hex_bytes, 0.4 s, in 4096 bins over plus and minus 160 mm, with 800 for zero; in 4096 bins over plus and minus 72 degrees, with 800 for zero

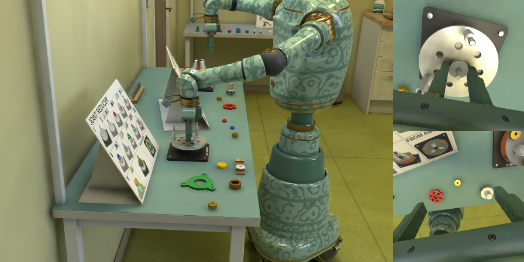R 73 459 2193, 0 100 1, -3 -1 100, 110. L -17 652 1560, 0 100 0, 6 0 100, 30. Base. Camera 1538, 1 37 93, 100 -2 0

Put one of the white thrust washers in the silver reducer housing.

80080080080080080000080A8018028008067FE978800800800
